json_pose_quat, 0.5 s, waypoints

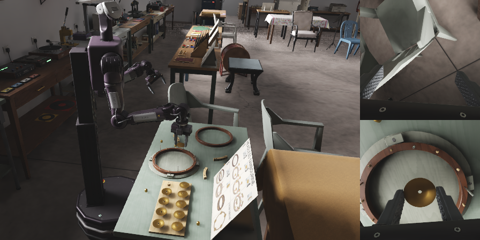R 432 -366 107, 0 0 -100, 86 -50 0, 48. L 399 319 195, 46 13 -88, -78 -41 -47, 110. Base. Camera 113 -1750 973, 19 87 -45, 98 -20 3
{"right": {"position": [0.432, -0.366, 0.107], "rotation": [0.000, 0.867, 0.499, -0.003], "gripper": 0.048}, "left": {"position": [0.399, 0.319, 0.195], "rotation": [0.184, -0.823, 0.513, -0.163], "gripper": 0.110}, "base": [0.000, 0.000, 0.000]}

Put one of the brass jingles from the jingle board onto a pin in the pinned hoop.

{"right": {"position": [0.451, -0.325, 0.108], "rotation": [-0.002, 0.867, 0.499, 0.000], "gripper": 0.038}}
